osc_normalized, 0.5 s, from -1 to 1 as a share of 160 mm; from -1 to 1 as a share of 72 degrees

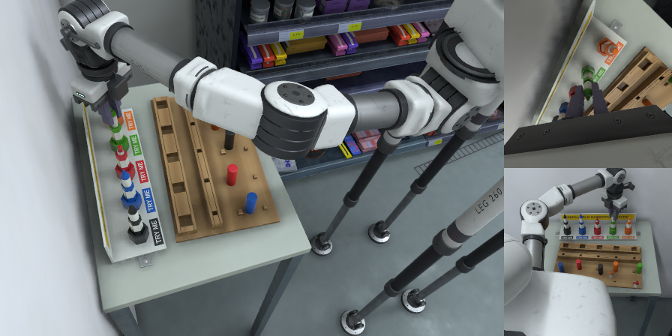R 835 -205 121, 0 1 -100, -69 -73 0, 16. Base. Camera 787 392 776, -25 -52 -82, -95 28 11

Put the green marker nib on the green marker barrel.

[-0.011, -0.003, -0.020, 0.000, 0.000, 0.000, 0.86, 0.000, 0.000, 0.000]
